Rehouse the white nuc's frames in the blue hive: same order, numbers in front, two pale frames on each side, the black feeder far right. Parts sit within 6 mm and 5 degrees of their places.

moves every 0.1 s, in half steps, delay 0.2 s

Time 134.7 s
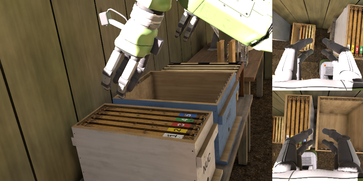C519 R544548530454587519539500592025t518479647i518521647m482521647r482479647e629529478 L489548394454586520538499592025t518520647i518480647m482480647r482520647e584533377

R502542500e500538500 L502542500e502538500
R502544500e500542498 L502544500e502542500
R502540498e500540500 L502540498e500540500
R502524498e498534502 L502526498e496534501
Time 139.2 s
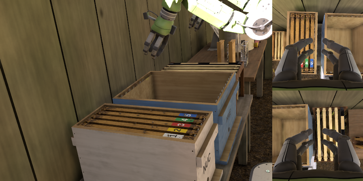C519 R578559655456587523546500589025t518479647i518521647m482521647r482479647e659541596 L512561524457588522546500589025t518520647i518480647m482480647r482520647e605543499

L467582466486500472500
L465590464484500470500
L467588464482500469500
L472572471482500469500
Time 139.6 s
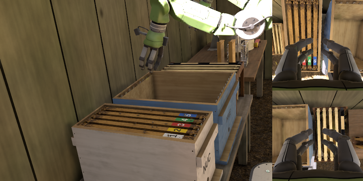C519 R578559654456587523546500589025t518479647i518521647m482521647r482479647e659541596 L506575518473595515546499589025t518520647i518480647m482480647r482520647e595541500

L478556479484500472500
L482560482488500481500
L484576480492500490500
L490580481
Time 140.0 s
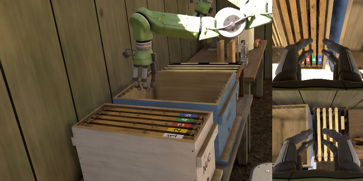C519 R578559654456587523546500589025t518479647i518521647m482521647r482479647e659541596 L500591511495600503546499589025t518520647i518480647m482480647r482520647e580537501

Re498498502 L494572489e488526497
L499554496500500502500
L500534498
L500512500
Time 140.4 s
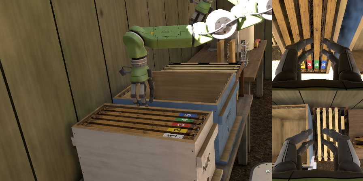C519 R578559654456587523546500589025t518479647i518521647m482521647r482479647e659540596 L497607508501600500546500589025t518520647i518480647m482480647r482520647e574539501

hold
hold
hold
hold
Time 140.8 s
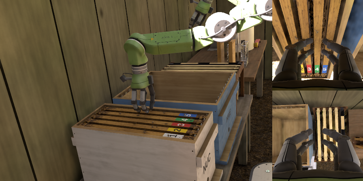C519 R578559654456587523546500589025t518479647i518521647m482521647r482479647e659540596 L497612508500600500546500589025t518520647i518480647m482480647r482520647e574541501

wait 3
L504496501
hold
L502498500
hold
L502504500
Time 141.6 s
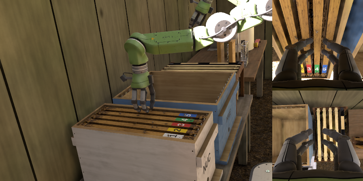C519 R578559654456587523546500589025t518479647i518521647m482521647r482479647e659540596 L497611508500600500546500589025t518520647i518480647m482480647r482520647e574541501

L502512500
L502522500
L502530498
L502532498
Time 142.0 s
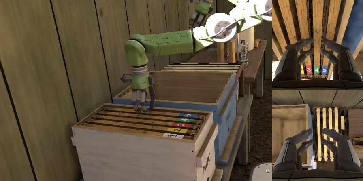C519 R578559654456587523546500589025t518479647i518521647m482521647r482479647e659540596 L497613508500600500546500589025t518520647i518480647m482480647r482520647e574541501

L502528498
L502518500
hold
Lr500501500
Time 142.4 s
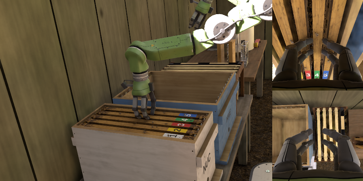C519 R578559654456587523546500589025t518479647i518521647m482521647r482479647e659540596 L497619508500600500546500589024t518520647i518480647m482480647r482520647e573542501

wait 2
Lt500495500
hold
Lt500495498i500507498m500507498r500493498
Lt500485493i500524490m500524490r500477490
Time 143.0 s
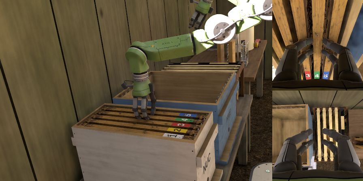C519 R578559654456587523546500589025t518479647i518521647m482521647r482479647e659540596 L497620508500600499546501589023t518519647i518480646m482480646r482520646e573542501

Lt500475487i500538480m500537480r500464481
Lt500472485i500540476m500540476r500461477
Lt500479488i500533480m500533480r500466480
Li500534479m500534479r500465479
Lt500478487i500535478m500535478r500464478
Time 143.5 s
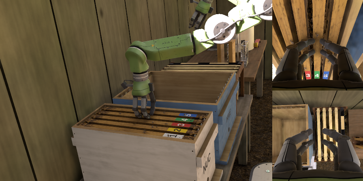C519 R578559654456587523546500589025t518479647i518521647m482521647r482479647e659540596 L497619508500600500546501589011t518512644i518485645m482485645r482515645e573542501

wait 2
L504500499
L502490498
L502474498
L502458500
L500450502
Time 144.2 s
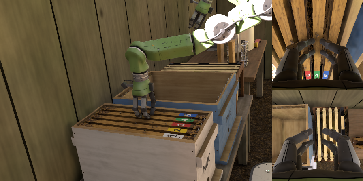C519 R578559654456587523546500589025t518479647i518521647m482521647r482479647e659540596 L497619508500600500546500589011t518512644i518485645m482485645r482515645e573542501

L500454502
L502460500
hold
hold
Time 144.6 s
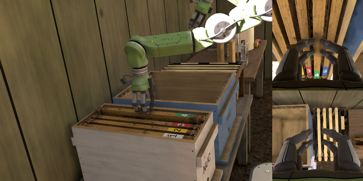C519 R578559654456587523546500589025t518479647i518521647m482521647r482479647e659540596 L497614508500600500546500589011t518512644i518485645m482485645r482515645e574541501

hold
L502486502
L502478502
L504464501
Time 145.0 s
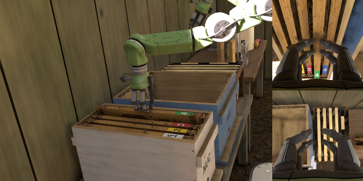C519 R578559654456587523546500589025t518479647i518521647m482521647r482479647e659540596 L497612508500600500546500589011t518512644i518485645m482485645r482515645e574541501

L506450501
L504430501
Re498498502 L504412501e496480501
L502394500e494472501
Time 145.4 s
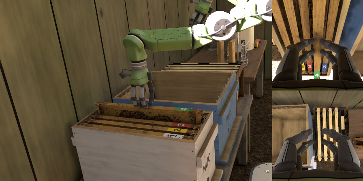C519 R578559654456587523546500589025t518479647i518521647m482521647r482479647e659540596 L497606508500600500546500589011t518512644i518485645m482485645r482515645e574539501

Re495502503 L502384500e489458502
Re495506503 L502378500e487446501
L503378503
L503378503
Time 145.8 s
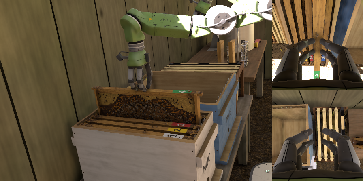C519 R578559654456587523546500589025t518479647i518521647m482521647r482479647e659540596 L497587508500600500546500589011t518512644i518485645m482486645r482515645e574534501

L503382503
L503392503
L507408504
L510430510
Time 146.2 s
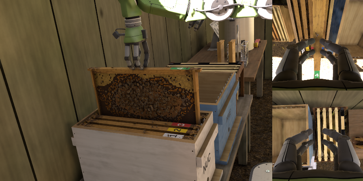C519 R578559654456587523546500589025t518479647i518521647m482521647r482479647e659541596 L497565508500600499546500589011t518512644i518485645m482485645r482515645e573522501

L513448517
L517466526
L523478536
L532486550
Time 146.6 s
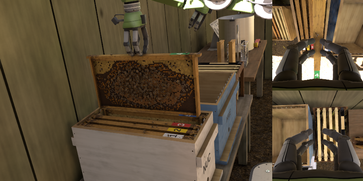C519 R578559654456587523546500589025t518479647i518521647m482521647r482479647e659541596 L498554510500600500546500589011t518512644i518485645m482485645r482515645e572513502

L538488562
L543488573
L548488580e526504530
L552488587e526506532
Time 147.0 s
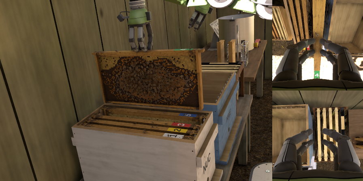C519 R578559654456587523546500589025t518479647i518521647m482521647r482479647e659541596 L504554521500600499546501589011t518512644i518485645m482485645r482515645e576512506

L554488592e525500534
L555486596e523492534
L557488596
L557490596
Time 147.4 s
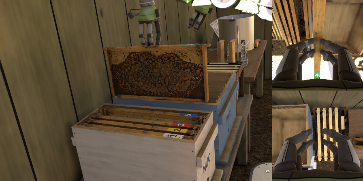C519 R578559654456587523546500589025t518479647i518521647m482521647r482479647e659541596 L513554539500600499546501589011t518512644i518485645m482485645r482515645e582514512

L557488596e516492538
L555488596502500500500e514500540
Re498496502 L555490596e511500541
L554498592e511498541
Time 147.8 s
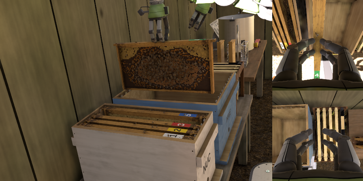C519 R578559654456587523546500589025t518479647i518521647m482521647r482479647e659541596 L524554559500600499546501589011t518512644i518485645m482485645r482515645e587513520

L552506587e512496538
L548526578e511504535
Re497498503 L542544571e509518533
L536566559
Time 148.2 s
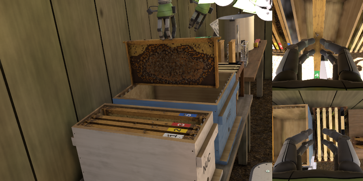C519 R578559655456587523546500589025t518479647i518521647m482521647r482479647e659541596 L534556579500600499546501589011t518512644i518485645m482485645r482515645e590513528

L529580547
L522594531
L518600522
L512600511
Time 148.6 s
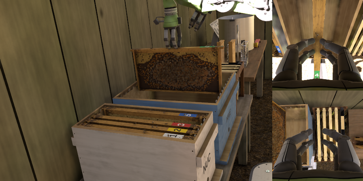C519 R578560655456587523546500589025t518479647i518521647m482521647r482479647e659540596 L541573591500600499546501589011t518512644i518485645m482485645r482515645e593520534

L507598506
L504596501
L503590497
L501574496
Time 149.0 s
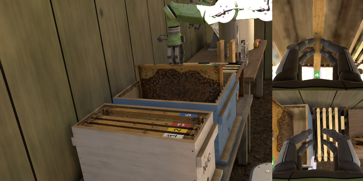C519 R578559655456587523546500589025t518479647i518521647m482521647r482479647e659540596 L543595594500600499546501589011t518512644i518485645m482485645r482515645e594530536

L499558494
L499542496
L499530496
L499520496
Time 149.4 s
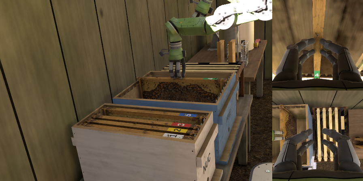C519 R578560655456587523546500589025t518479647i518521647m482521647r482479647e659540596 L543612594500600499546500589011t518512644i518485645m482485645r482515645e593537537

L499514496
L501508496
L503506497
hold
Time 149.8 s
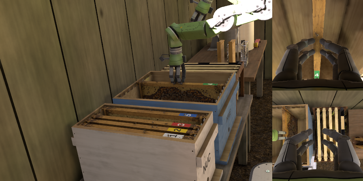C519 R578559655456587523546500589025t518479647i518521647m482521647r482479647e659540596 L542618594500600500546500589011t518512644i518485645m482485645r482515645e593539537

hold
L503504497t500478488i500535478m500535478
L503502497t500485493i500527486m500527486r500473486
L503500497t500498499i500509496m500509496r500491496
L502498498t500508502i500495501m500495501r500505501
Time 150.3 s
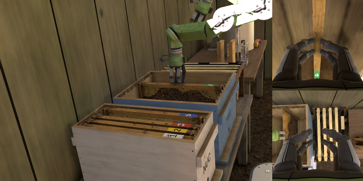C519 R578559655456587523546500589025t518479647i518521647m482521647r482479647e659540596 L542619594500600500546501589011t518512644i518485645m482485645r482515645e592539537

L502496498t500510503i500493502m500493502r500507502
L503494497i500492502m500492502r500508502
L504494493i500495501m500495501r500504501
L504486493t500501500i500499500m500499500
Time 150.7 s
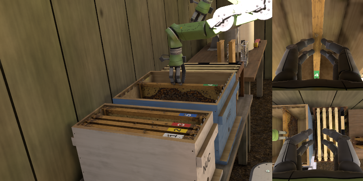C519 R578559655456587523546500589025t518479647i518521647m482521647r482479647e659540596 L542618595499600500546500589020t518518646i518482646m482482646r482518646e592538538

L503472495
L502454492e501492494
L493430484e501488488
L488418469
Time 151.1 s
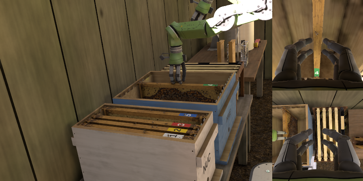C519 R578559655456587523546500589025t518479647i518521647m482521647r482479647e659540596 L543615594500600500546500589028t518522647i518478647m482478647r482522647e593538537

L481426455503500507500
L480450444507500514500
L476472440513500523500
L475484437516500530500
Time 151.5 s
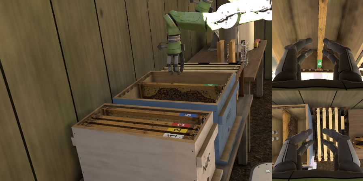C519 R578559655456587523546500589025t518479647i518521647m482521647r482479647e659540596 L540600589498600501546500589028t518522647i518478647m482478647r482522647e595536532

L470490424517500534500
L463490410517500534500
L458490401517500534500
L456492402515500532500
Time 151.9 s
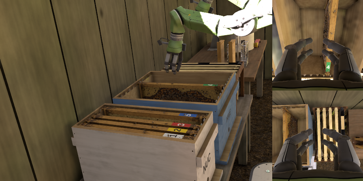C519 R578559655456587523546500589025t518479647i518521647m482521647r482479647e659540596 L534596576478597512546499589028t518522647i518478647m482478647r482522647e605543517

L456498404515500526500
L454502410512500513500
L455504416508502492500
L454504420506504475500
